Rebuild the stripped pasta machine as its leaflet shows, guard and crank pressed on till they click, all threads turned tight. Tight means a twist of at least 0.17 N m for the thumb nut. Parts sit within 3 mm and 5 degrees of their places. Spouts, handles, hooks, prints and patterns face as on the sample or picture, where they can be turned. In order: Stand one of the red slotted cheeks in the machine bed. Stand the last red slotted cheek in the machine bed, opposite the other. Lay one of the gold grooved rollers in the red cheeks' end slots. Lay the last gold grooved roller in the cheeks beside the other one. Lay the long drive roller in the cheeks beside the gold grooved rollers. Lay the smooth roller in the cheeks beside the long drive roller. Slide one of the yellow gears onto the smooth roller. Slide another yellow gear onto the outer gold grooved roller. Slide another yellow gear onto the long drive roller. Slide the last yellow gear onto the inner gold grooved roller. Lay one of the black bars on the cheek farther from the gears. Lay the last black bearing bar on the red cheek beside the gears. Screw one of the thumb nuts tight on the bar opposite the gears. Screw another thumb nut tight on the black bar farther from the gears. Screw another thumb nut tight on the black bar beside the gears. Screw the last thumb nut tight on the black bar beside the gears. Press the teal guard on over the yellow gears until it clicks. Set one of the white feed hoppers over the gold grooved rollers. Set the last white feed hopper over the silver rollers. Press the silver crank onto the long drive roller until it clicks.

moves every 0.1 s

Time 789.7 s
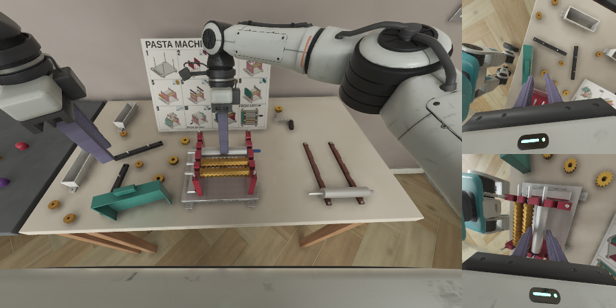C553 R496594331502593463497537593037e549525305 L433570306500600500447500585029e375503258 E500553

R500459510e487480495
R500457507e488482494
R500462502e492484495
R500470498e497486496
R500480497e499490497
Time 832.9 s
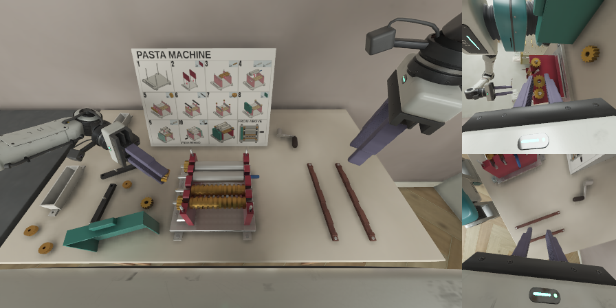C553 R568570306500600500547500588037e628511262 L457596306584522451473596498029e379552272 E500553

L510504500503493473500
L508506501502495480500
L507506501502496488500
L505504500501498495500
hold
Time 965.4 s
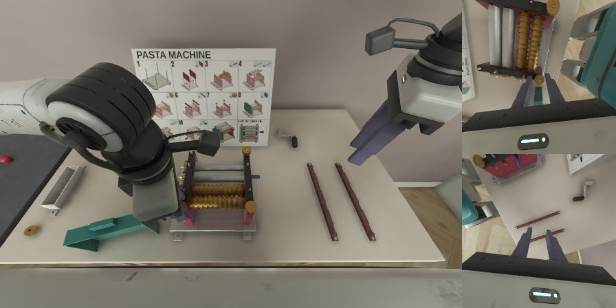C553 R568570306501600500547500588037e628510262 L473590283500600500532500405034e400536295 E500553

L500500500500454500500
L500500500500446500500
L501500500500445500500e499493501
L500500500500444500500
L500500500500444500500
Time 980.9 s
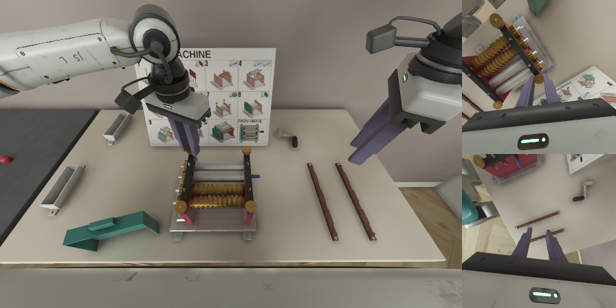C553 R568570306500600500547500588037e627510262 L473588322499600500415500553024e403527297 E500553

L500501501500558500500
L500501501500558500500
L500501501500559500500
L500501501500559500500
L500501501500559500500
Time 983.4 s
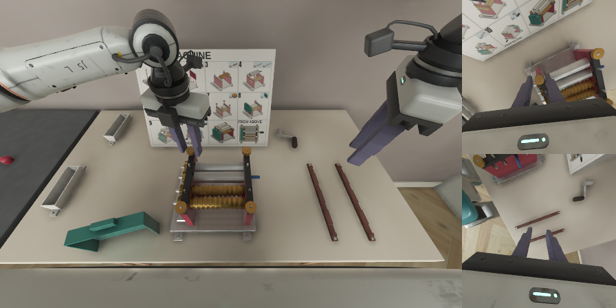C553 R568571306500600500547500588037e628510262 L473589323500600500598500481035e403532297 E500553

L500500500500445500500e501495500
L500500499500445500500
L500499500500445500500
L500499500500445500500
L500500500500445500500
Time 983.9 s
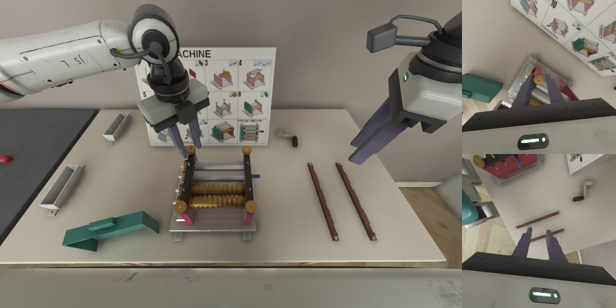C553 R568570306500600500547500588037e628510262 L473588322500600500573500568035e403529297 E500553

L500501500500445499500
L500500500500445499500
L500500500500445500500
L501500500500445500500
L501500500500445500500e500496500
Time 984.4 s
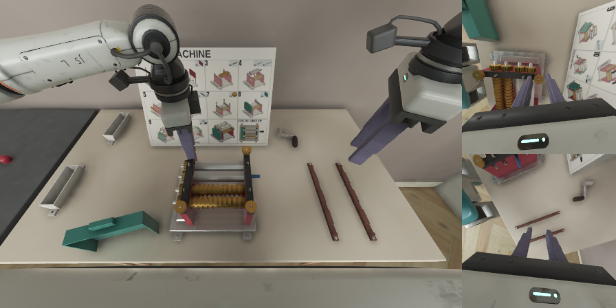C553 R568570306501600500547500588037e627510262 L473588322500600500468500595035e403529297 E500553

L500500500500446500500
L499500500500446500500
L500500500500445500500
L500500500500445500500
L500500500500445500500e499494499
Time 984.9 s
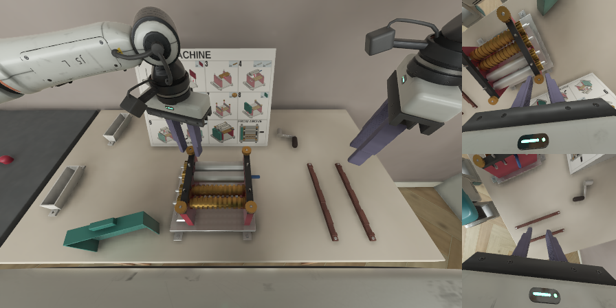C553 R568570306501600500547500588037e628510262 L473589322500600499402500521035e403528297 E500553

L500500500500445500500
L500500500500445500500
L500500500500445500500
L500500500500445500500
L500500500500445500500
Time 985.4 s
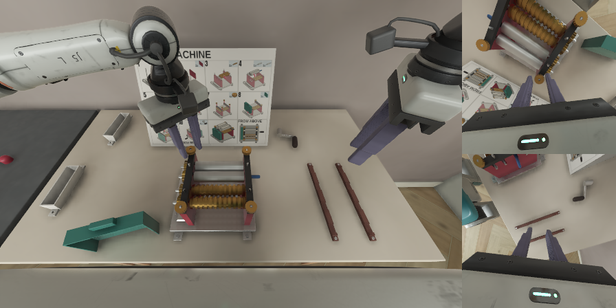C553 R568570306500600500547500588037e628510262 L473589322500600500432500427035e403526296 E500553

L500500500500445500500
L500500500500445500500
L500500500500449500500
L500500500500468500500
hold
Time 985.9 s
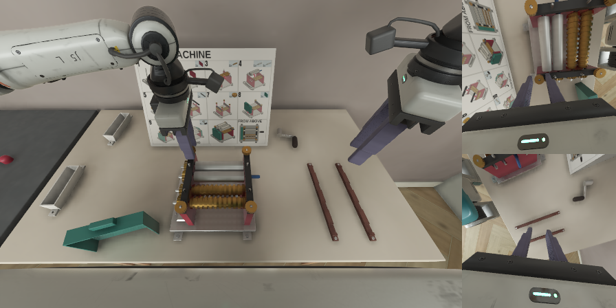C553 R568570306500600500547500588037e628510262 L473589322500600500505500400035e402525296 E500553

hold
L500500500500500500465
hold
hold
hold
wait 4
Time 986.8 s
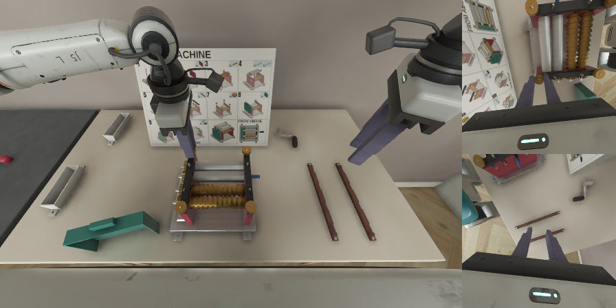C553 R568570306501600500547500588037e628510262 L473589322500600500506500400024e402525296 E500553

L500500501500523500500e500499500
L500500501500546500500
L500500501500554500500
L500500501500555500500
L500500501501555500500
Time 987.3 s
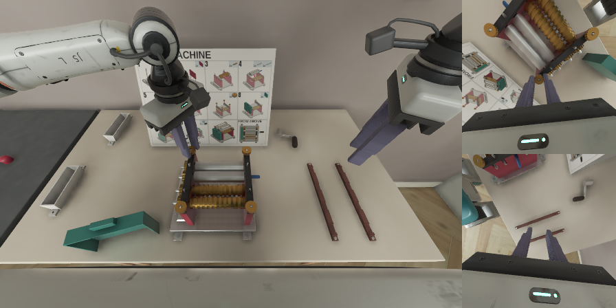C553 R568570306501600500547500588037e628510262 L473589322500600499436500423024e403526297 E500553

L500500501501555500500
L500500501500555500500
L500500501500555500500e500499500
L500500501500555500500
L500500501500555500500
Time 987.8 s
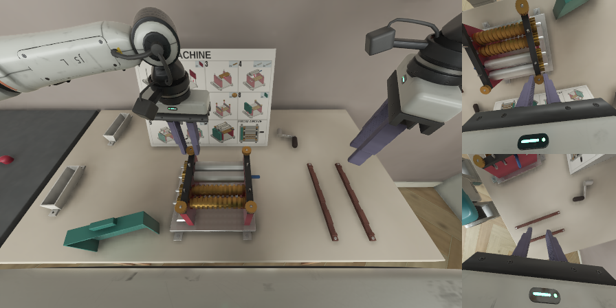C553 R568570306500600500547500588037e628510262 L473589322500600499401500516024e403527297 E500553

L500500501500555500500
L500500501500555500500
L500500501500555500500
L500500501500555500500
L500500501500555499500
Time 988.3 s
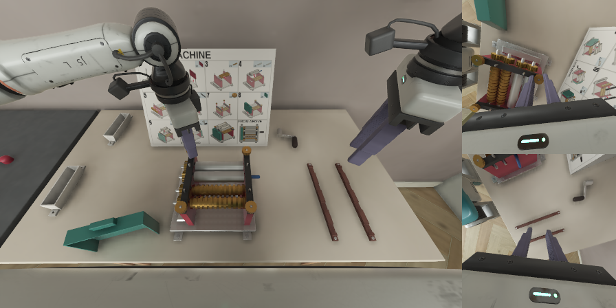C553 R568570306500600500547500588037e628510262 L473589322499600500464500593024e403529297 E500553

L500500501500555499500
L500501501500555500500e498499499
L500501501500555500500
L500501501500555500500
L500501501500555500500
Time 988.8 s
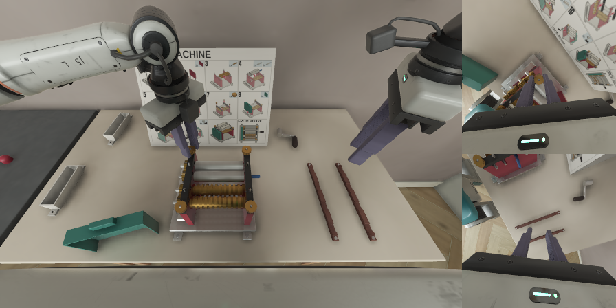C553 R568570306500600500547500588037e628510262 L473588322500600500562500578024e403529297 E500553

L500501501500555500500
L500501501500555500500
L500501501500555500500
L500501501500554500500
L500501501500554500500
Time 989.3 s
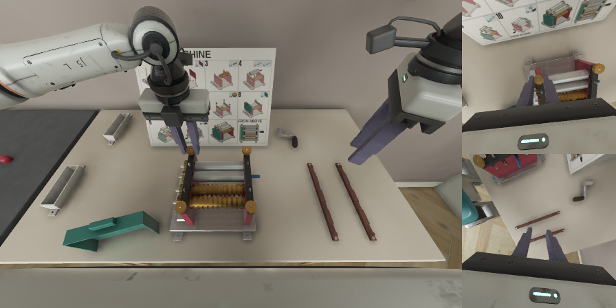C553 R568570306500600500547500588037e628510262 L473589322500600500599500487024e403531297 E500553

L500501501500555500500e500500500
L500501501500555500500
L500501501500551500511
L500501501500532500500
L500501501500512500500
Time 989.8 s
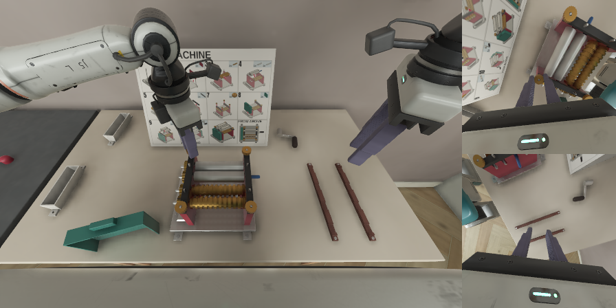C553 R568570306501600500547500588037e628510262 L473589322500600500552500414024e403532297 E500553

hold
hold
hold
hold
hold
L500500499500477500500
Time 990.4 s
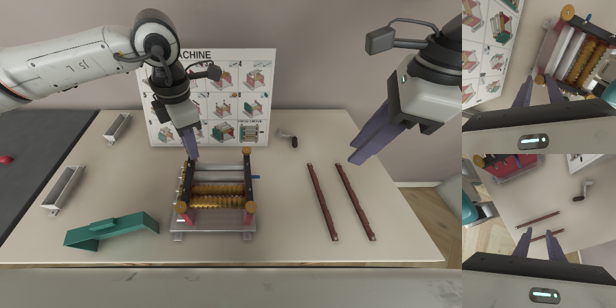C553 R568570306500600500547500588037e628510262 L473589322500600500554500416035e403532297 E500553

L500500499500453500500
L500500500501445500500
L500500501501445500500e498496499
L500499500500445499500
L500500500500445499500
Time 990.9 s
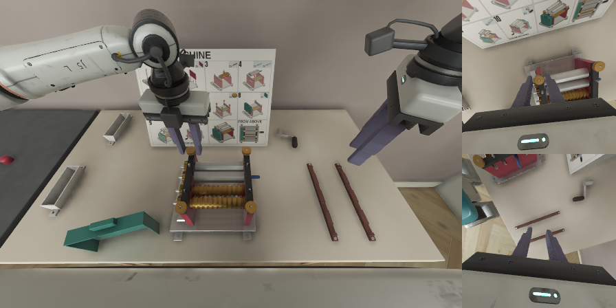C553 R568571306501600500547500588037e628510262 L473589322500600501600500502035e403531297 E500553

L500500500500446500500
L500500500499446500500
L500500500500445500500
L500500500500445500500e498496499
L500500500500445500500
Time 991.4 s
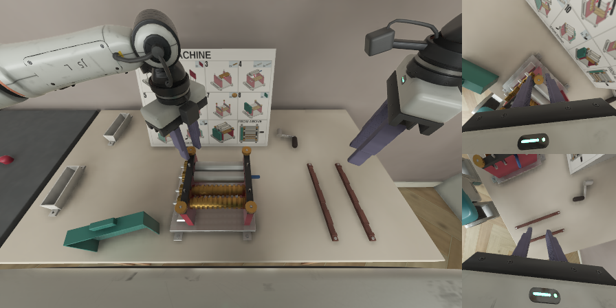C553 R568571306501600500547500588037e628510262 L473589322500600500549500587035e403530297 E500553

L500500500500445500500
L500500500500445500500
L500500500500445499500
L500500500500445499500
L500500500500445500500e501494500
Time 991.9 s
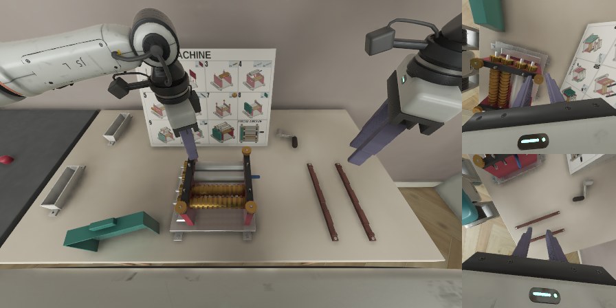C553 R568570306501600500547500588037e628510262 L473589322500600500450500586035e403530297 E500553

L500500500500445500500
L500500500500445500500
L500500500500445500500
L500500500500445500500
L500500500500445500500
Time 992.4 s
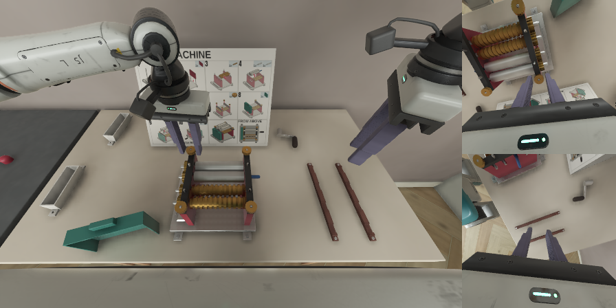C553 R568570306500600500547500588037e628510262 L473589322500600500401500511035e403528297 E500553

L500500500500445500500
L500500500500445500500
L500500500500446500500
L500500500500446500500e501495500
L500500500500445500500
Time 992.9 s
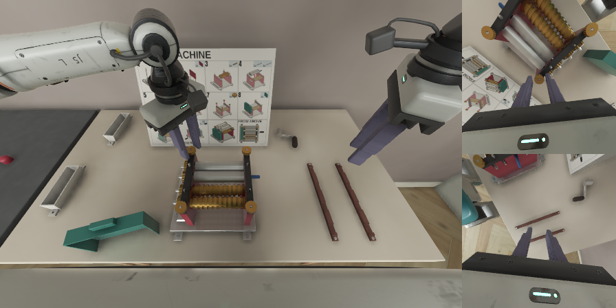C553 R568570306501600500547500588037e628510262 L473589323500600500448500414035e403527296 E500553

L500500500500445500500
L500500499500449500500
L500500500500468500500
L500500500
L500500500499498500500
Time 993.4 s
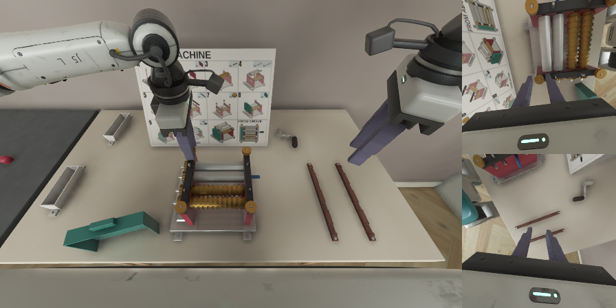C553 R568570306501600500547500588037e628510262 L473589322500600500506500400035e402526296 E500553

L500500500499500500465
L501500500500500500500
hold
hold
hold
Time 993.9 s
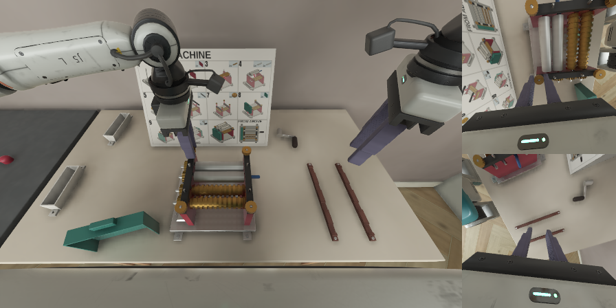C553 R568570306500600500547500588037e628510262 L473589322500600500506500400024e403526296 E500553

hold
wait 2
L500500501500523500500
L500500501500546500500
L500500501500555500500
L500500501500555500500e500500500
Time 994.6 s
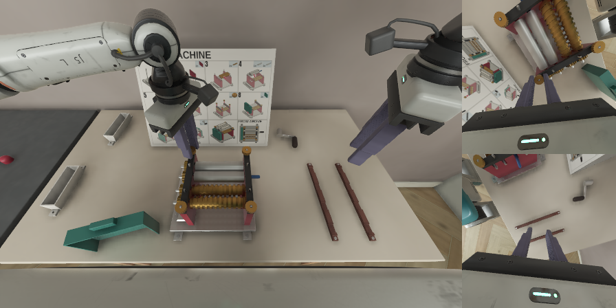C553 R568570306501600500547500588037e628510262 L473589322500600500453500412024e403527297 E500553

L500500501500555500500
L500500501500556500500
L500500501500556500500
L500500501500555500500
L500500501500555500500
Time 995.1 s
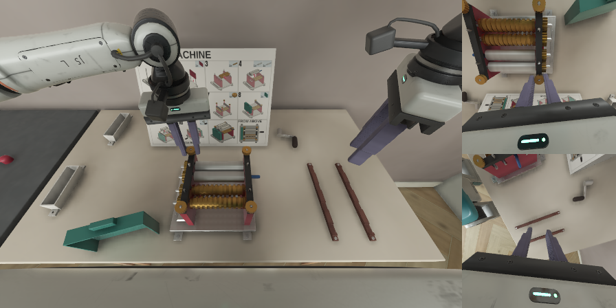C553 R568570306501600500547500588037e628510262 L473589322500600500401500485024e403528297 E500553

L500500501500556500500
L500500501500556500500
L500500501500555500500e500500500
L501500501500555500500
L501500501500555500500
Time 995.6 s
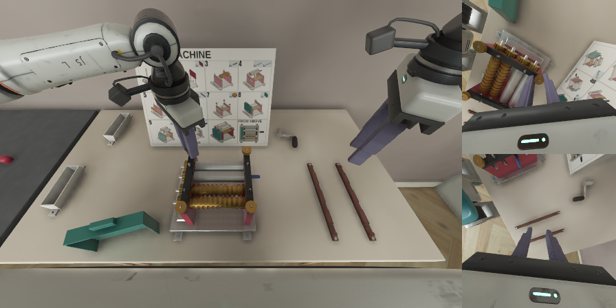C553 R568570306501600500547500588037e628510262 L473589322499600500445500583024e403529297 E500553

L501500501500556500500
L501500501500556500500
L501500501500555500500
L501499501500555499500
L501499501500556499500e498500499
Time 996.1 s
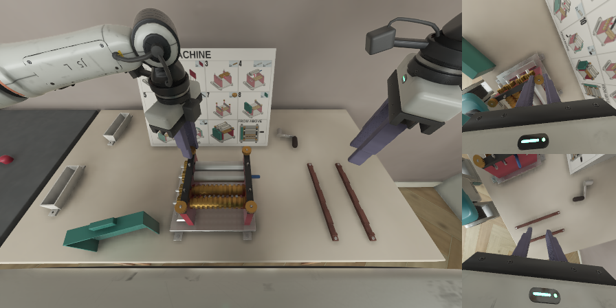C553 R568570306501600500547500588037e628510262 L473589322500600500544500590024e403530297 E500553

L501499500500556500500
L501499500500555500500
L501499500500555500500
L501499500500555500500
L500499500500555500500
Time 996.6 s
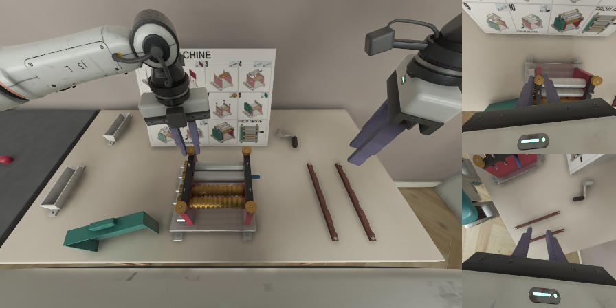C553 R568571306501600500547500588037e628510262 L473589322500600500600500507024e403531297 E500553

L500499500500555500500
L500499500500555500500
L500499500500555500500e500499500
L500499500500551500510
L500499500500532500500
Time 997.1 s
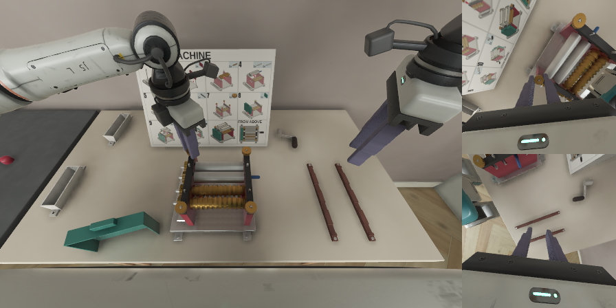C553 R568571306500600500547500588037e628510262 L473590322500600500566500425024e403532297 E500553

hold
hold
L500500500500500500500
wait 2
L500500500500477500500
L500500500500454500500
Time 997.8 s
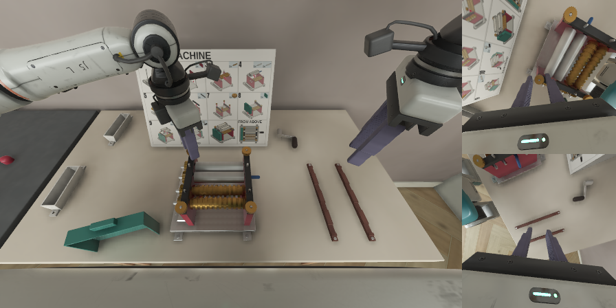C553 R568571306500600500547500588037e628510262 L473589322500600500561500421034e403532297 E500553

L500500500500446500500
Re500500499 L500500500500445500500e499496499
L500500500500445500500
L500500500500446500500
L500500500500446500500
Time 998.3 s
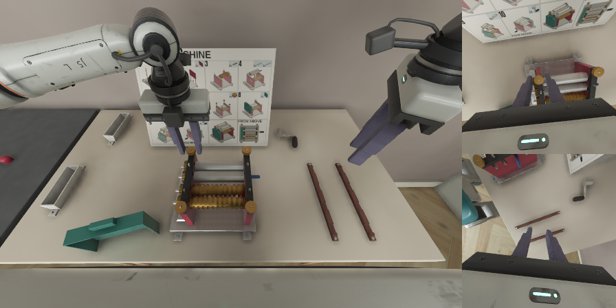C553 R568570306501600500547500588037e628510262 L473589322500600500599500512034e403531297 E500553

L500501500500445500500
L500500500500445500500
L500500500500445500500
L499500500500445499500e499495499
L499500500500446499500
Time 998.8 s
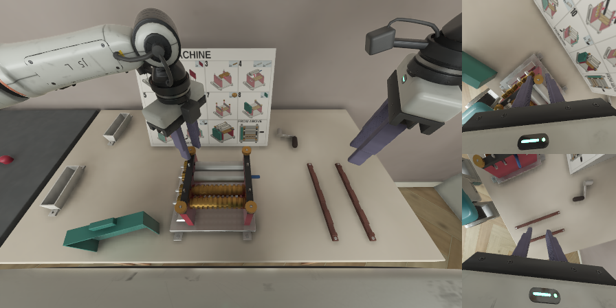C553 R568570306501600500547500588037e627510262 L473589322499600500550500587034e403530297 E500553

L500500500500446500500
L500500499500445500500
L500500500500445500500
L500500500500445500500
L501500500500446500500
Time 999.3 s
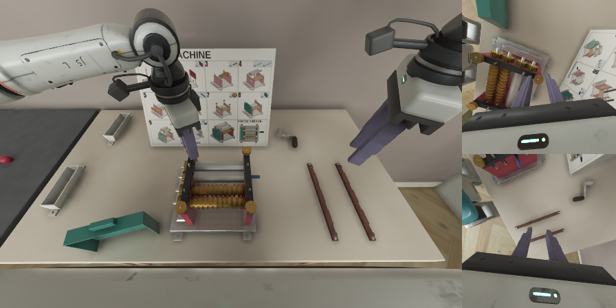C553 R568570306501600500547500588037e628510262 L473589322500600500451500587034e403529297 E500553

L501500500500446500500
L500500500500445500500e499494499
L500500500500445500500
L500500500500445500500
L500500500500446500500
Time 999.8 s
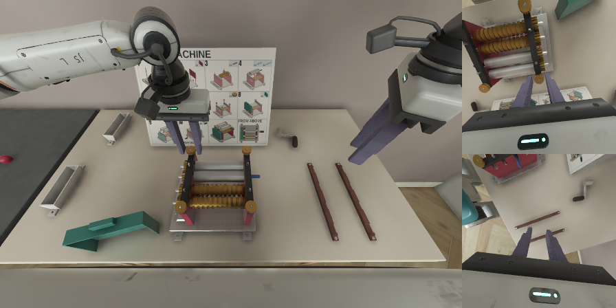C553 R568570306500600500547500588037e627510262 L473589322500600499400500492034e403527297 E500553

L500500500500446500500
L500500500500449500500
L500500500500468500500
L500500500500489500500
hold
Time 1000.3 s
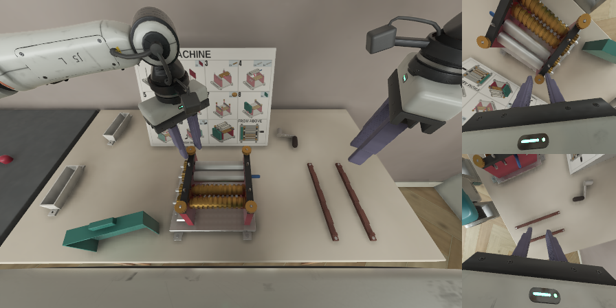C553 R568570306501600500547500588037e627510262 L473589322500600500429500430034e403526296 E500553

L500500500500500500466
hold
hold
hold
hold
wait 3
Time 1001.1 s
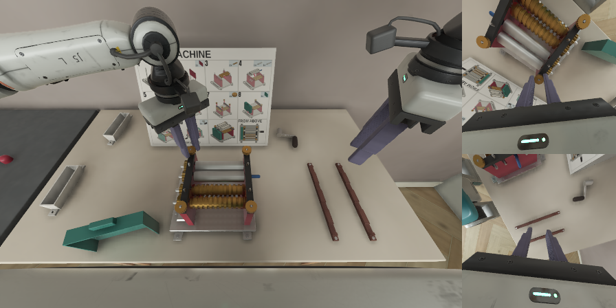C553 R568570306501600500547500588037e628510262 L473589322500600499429500430024e403526296 E500553

L500500501500524500500
L500500501500547500500
L500500501501555500500
L500500501501556500500
L500500501500556500500
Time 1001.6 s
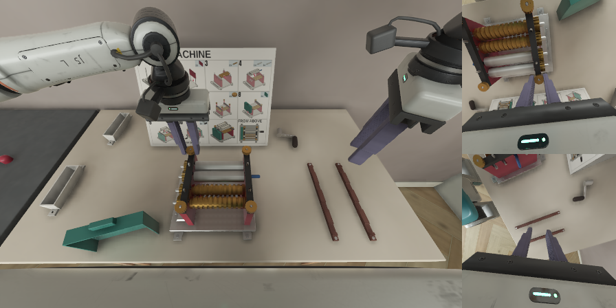C553 R568570306501600500547500588037e627510262 L473589322500600500400500510024e403528297 E500553

L500500501500556500500e500499500
L500499501500556500500
L500499501500556500500
L500499501500556500500
L500499501500556500500
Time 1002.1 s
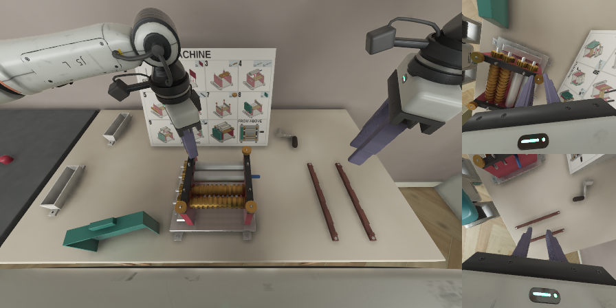C553 R568570306501600500547500588037e628510262 L473589322499600500460500592024e403529297 E500553

L500499501500556500500
L500499501500556500500
L500499501500556500500
L500499501500556500500
L500499501500556500500e500500500
